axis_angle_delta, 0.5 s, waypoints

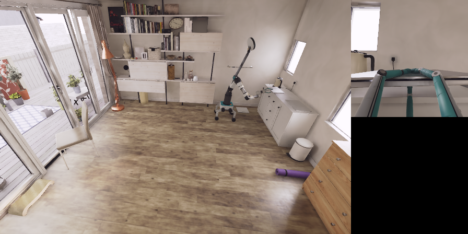R 849 -179 901, 94 2 34, 19 -86 -47, 12, tips 0 0 197, 2 6 198, -26 16 198. Base. Camera -711 -3594 2214, -13 83 -54, 99 16 0

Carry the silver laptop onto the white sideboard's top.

position: 2.8 -0.9 -6.1; rotation: 0.12 -0.91 -0.40 1.7; gripper: 3.6; thumb: 0.0 2.4 -1.2; index: -3.0 -2.2 -2.0; middle: 4.0 -2.5 -1.6
base: 0.0 0.0 0.0
